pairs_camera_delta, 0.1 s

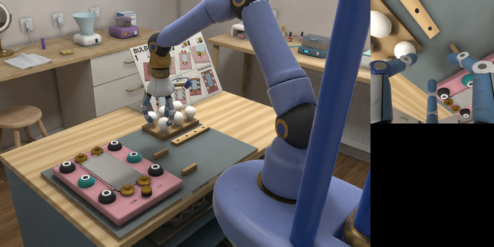R -78 -19 1289, 0 89 45, -37 42 -83, 59, tips 0 -37 147, 32 19 147, -33 19 146. Base. Camera 696, 1 -89 -46

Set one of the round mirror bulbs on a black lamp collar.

position x=+1 y=-13 z=+37 rotation rx=+0.2 ry=-3.3 rz=-1.2 grip=+1 thumb thumb_x=+0 thumb_y=+0 thumb_z=+0 index index_x=+0 index_y=+0 index_z=+0 middle middle_x=+0 middle_y=+0 middle_z=+0 | base forward=+0 left=+0 turn_left=+0.0
